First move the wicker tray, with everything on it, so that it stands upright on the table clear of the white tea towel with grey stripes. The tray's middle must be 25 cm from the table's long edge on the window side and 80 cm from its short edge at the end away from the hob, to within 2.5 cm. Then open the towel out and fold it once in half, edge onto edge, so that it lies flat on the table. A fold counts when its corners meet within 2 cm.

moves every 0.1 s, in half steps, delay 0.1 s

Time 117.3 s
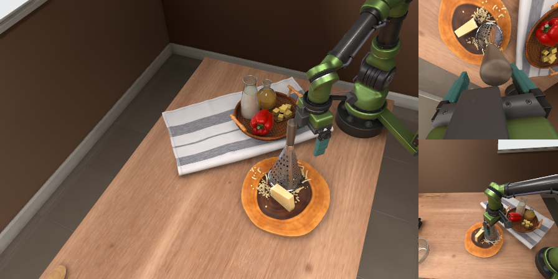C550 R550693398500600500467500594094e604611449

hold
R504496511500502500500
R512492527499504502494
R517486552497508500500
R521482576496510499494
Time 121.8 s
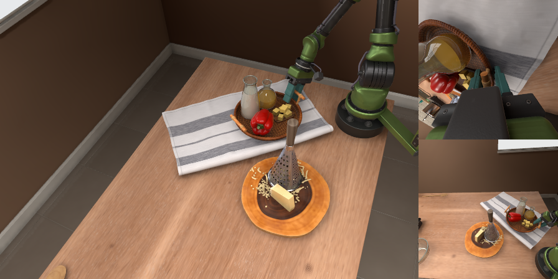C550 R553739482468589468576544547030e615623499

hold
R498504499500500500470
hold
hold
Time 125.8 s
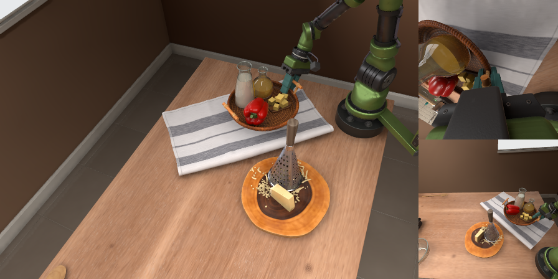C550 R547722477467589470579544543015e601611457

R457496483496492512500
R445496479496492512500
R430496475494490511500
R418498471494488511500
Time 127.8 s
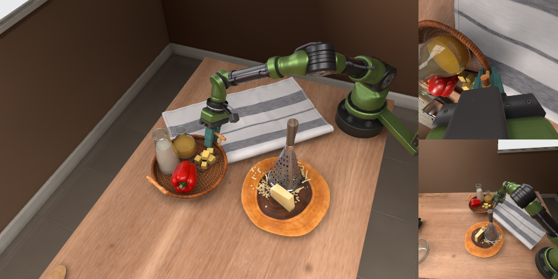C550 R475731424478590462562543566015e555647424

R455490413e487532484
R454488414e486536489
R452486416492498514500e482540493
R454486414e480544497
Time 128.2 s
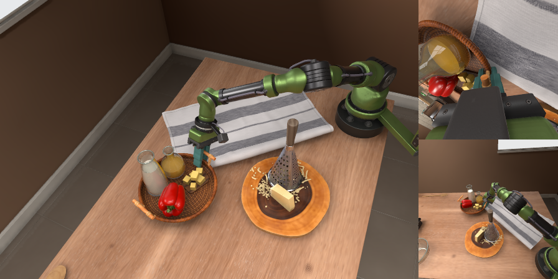C550 R467732406479590462562542566015e553657419

R454488414e476550501
R454486423e473554509
R459484433492500514500e472552519
R464482446e472548526
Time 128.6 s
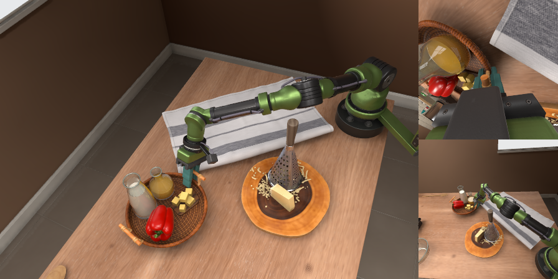C550 R459734390480590462561542567015e547670419

R471482459e476540527
R476480473e483528525
R481480485e489510517
R487482494e497496507
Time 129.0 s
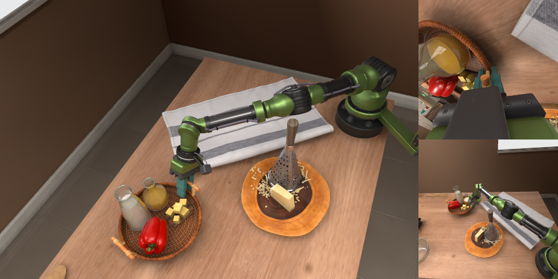C550 R456733384480590462561542567015e544678423

Re499494504
hold
hold
hold
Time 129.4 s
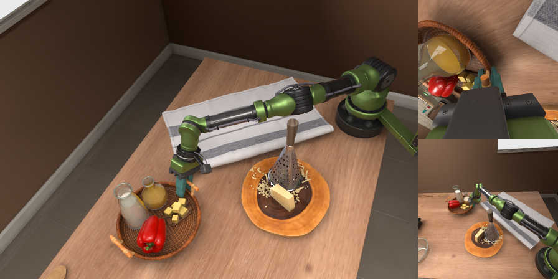C550 R456733384477589461561544566015e546675420

hold
R490500497
R491512495
R493518497
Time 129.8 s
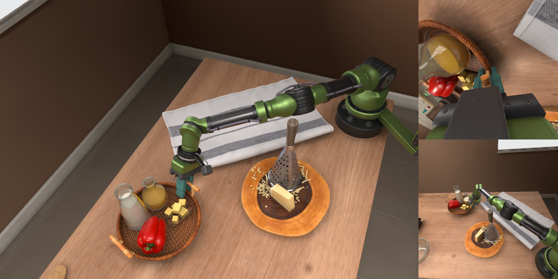C550 R456735384477590462561544566015e545676420

R491514495
R491510495
R491512495496500499513
R491504495
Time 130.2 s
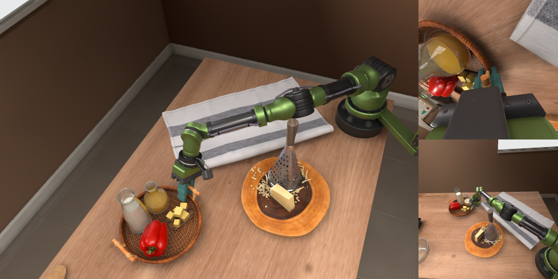C550 R456739383479590462561542567015e544680422

hold
hold
hold
hold
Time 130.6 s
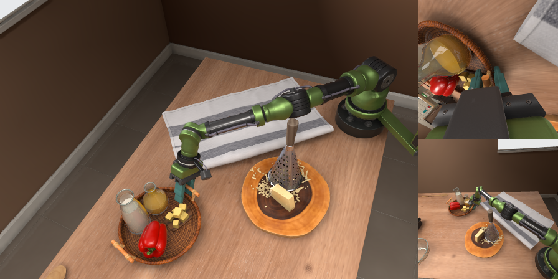C550 R455739383478589460561544566028e544680422

R502486510
R508466519
R516446525
R519436533500498500500
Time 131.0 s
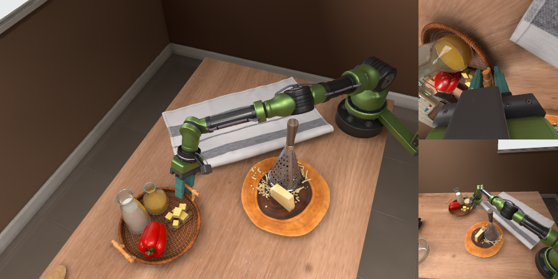C550 R457732386477589460561545566028e546672420

R522436549503494500500
R527446565506490499500
R532460582508486499500
R536472598511482499500e516450515
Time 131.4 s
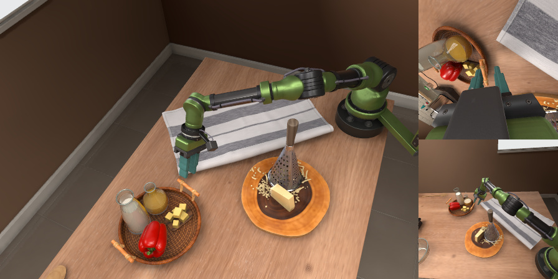C550 R463721400480590461556543571028e551658421

R539484608513478500500e511458522
R538490610514474498504e506462528
R539498611515470497500e502468532
R538504612517468498506e501474534
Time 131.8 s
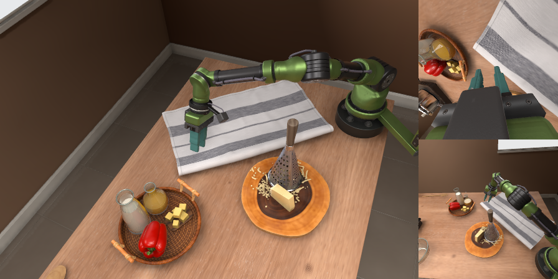C550 R471718423487593467542535584028e553649426

R539506611516468500500e501476534
R539506611516470500509
R538508612517470498500
R538508612517470498500
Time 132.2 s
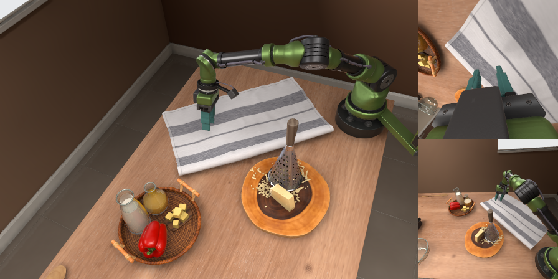C550 R479719447493597476521525595037e553644434

R539506611516470500500
R538506610516470500505
R536506611516470500500e498492532
R536506611516470500500
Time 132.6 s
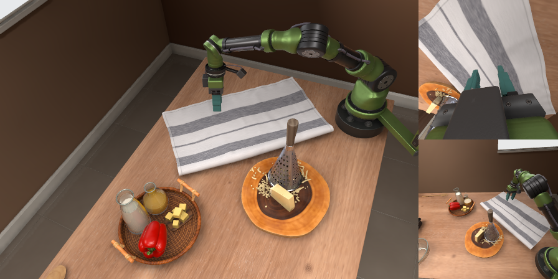C550 R487721470498599486499514599042e553641442

R538506610517468498500
R536508606517468498504
R532518597516474500500
R527530581512480502500
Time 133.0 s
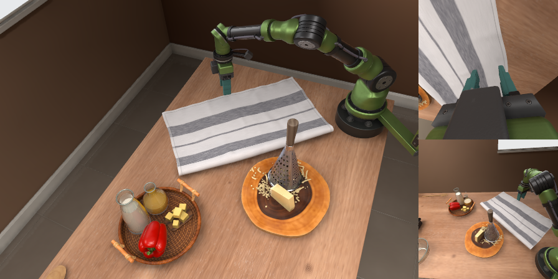C550 R495723493500600497477503597046e553639450

R515540548507488501500
R506544518
R500530500
R500510500500500500500
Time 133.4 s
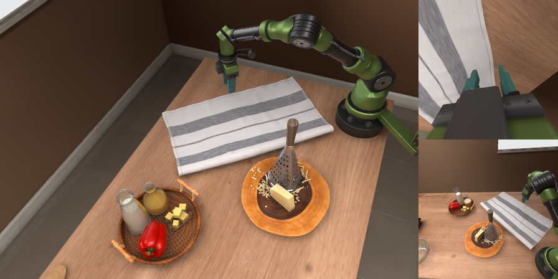C550 R497731499500600500472500596046e550642453

hold
hold
R500516500
R499534502e486520499
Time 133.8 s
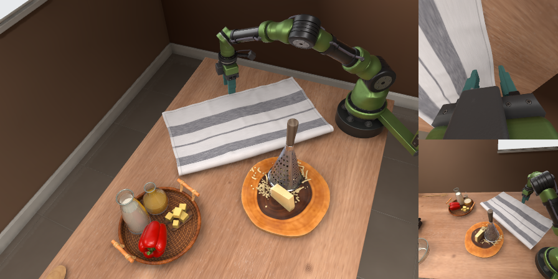C550 R497732500500600500472500596046e550642453

R499542502
R499538502
R500532503
R500524500500500500488
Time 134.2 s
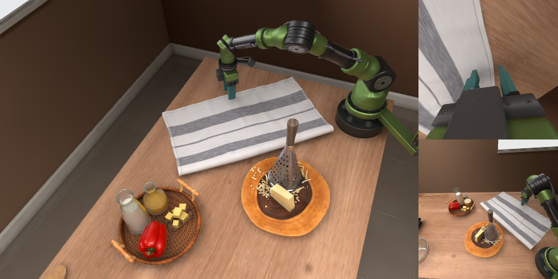C550 R497740500500600500472500596046e547646453

R499514502
R498504506500500500477
R499502507
R499502507500500500476
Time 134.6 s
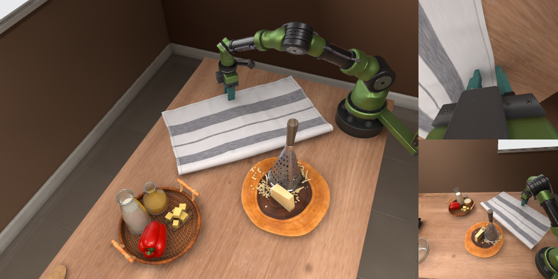C550 R497742501500600500472500596023e546648454

R497502507
R497502507500500500494
R499502507500500500494
R499502507
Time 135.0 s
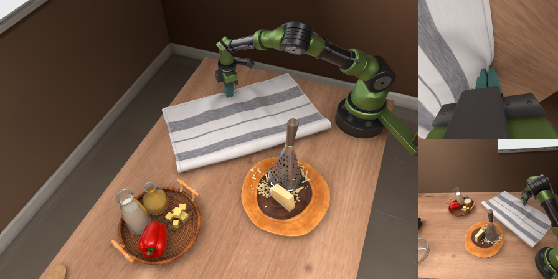C550 R496742502500600499472501596007e546648455

hold
R499500504
R496492515
R492484529
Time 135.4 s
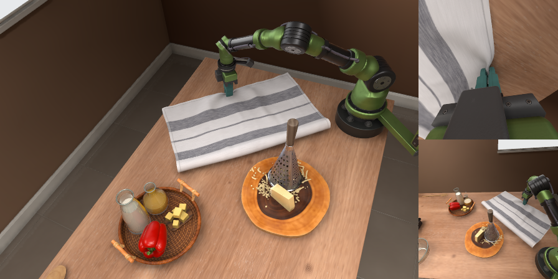C550 R496741504500600500472500596007e546648456

R488482544504500501500
R485486554506500502500
R484492559506500502500
R482496560507500503500
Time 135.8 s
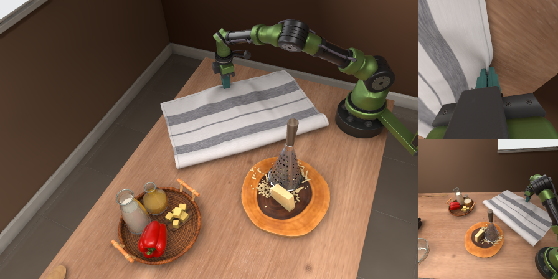C550 R493738515499600503472497596007e544651463

R482498560510500503500e489528527
R482498560509500502500e489532527
R481498559509500502500
R482498560507500503500
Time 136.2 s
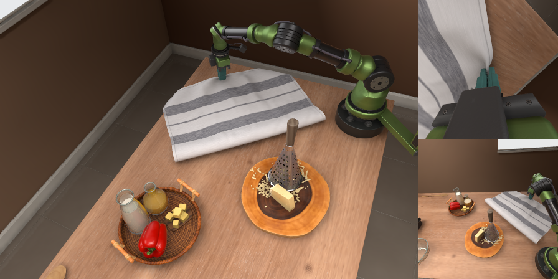C550 R489738528498600509472490595006e542658469

R484498552507500503500
R487498541506500502500
R494498523
R498500509502500501500
